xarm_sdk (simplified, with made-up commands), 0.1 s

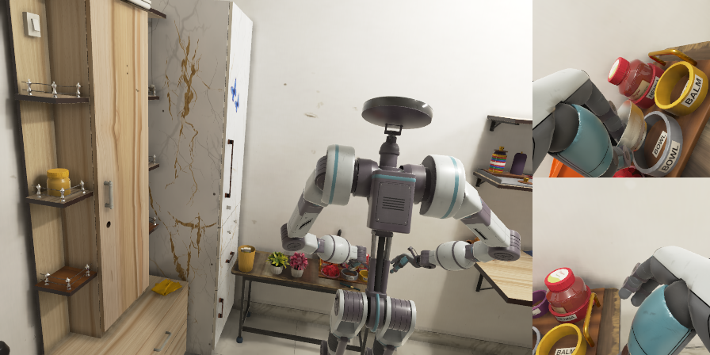R 695 -270 645, 17 64 -75, 97 -26 0, 87, tips 21 5 153, 30 111 154, 6 112 154. L 680 -19 614, 39 32 -86, -87 42 -24, 0, tips 22 -47 152, 29 -65 154, 6 -68 154. Base. Camera -1271 289 1629, 96 13 -26, 15 -98 8
right.set_servo_cartesian([694.7, -270.3, 644.9, 179.7, -41.5, 75.4])
right.set_gripper_position(620)
right.move_thumb(21.1, 4.5, 152.9)
right.move_index(30.0, 111.4, 154.3)
right.move_middle(6.2, 111.9, 154.0)
left.set_servo_cartesian([679.9, -19.2, 614.4, -164.7, 26.6, -108.9])
left.set_gripper_position(0)
left.move_thumb(22.2, -47.2, 152.0)
left.move_index(29.5, -65.2, 153.8)
left.move_middle(6.3, -68.4, 154.0)
base.move(0.0, 0.0, 0.0)

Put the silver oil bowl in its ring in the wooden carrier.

right.set_servo_cartesian([694.7, -270.3, 644.6, 179.8, -41.4, 75.4])
right.set_gripper_position(618)
right.move_thumb(21.0, 3.9, 152.8)
right.move_index(30.0, 111.1, 154.6)
right.move_middle(6.2, 111.7, 154.0)
left.set_servo_cartesian([683.7, -17.7, 608.4, -164.7, 26.6, -108.9])
left.move_thumb(25.2, -64.2, 147.0)
left.move_index(28.9, -51.7, 148.0)
left.move_middle(6.2, -63.0, 151.2)
base.move(0.0, -0.1, 0.0)
